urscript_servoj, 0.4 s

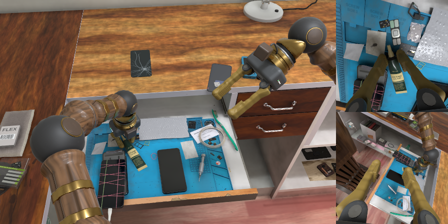R joints 87 24 126 89 121 83 -35, 430 12 351, -26 76 -59, 95 30 -3, 50. L joints 108 24 39 71 -66 -52 63, 602 267 23, 15 8 -99, 47 -88 0, 22. Torso joints 242. Camera -19 187 812, 68 -7 -73, -10 -100 0
servoj([1.5126, 0.4273, 2.2070, 1.5561, 2.1123, 1.4512, -0.6122]) # right
rq_move(126) # right
servoj([1.8812, 0.4180, 0.6731, 1.2336, -1.1537, -0.9030, 1.1046]) # left
rq_move(200) # left
set_torso([0.242])

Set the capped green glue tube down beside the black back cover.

servoj([1.8803, 0.4179, 0.6758, 1.2298, -1.1500, -0.9066, 1.1002]) # left
rq_move(162) # left
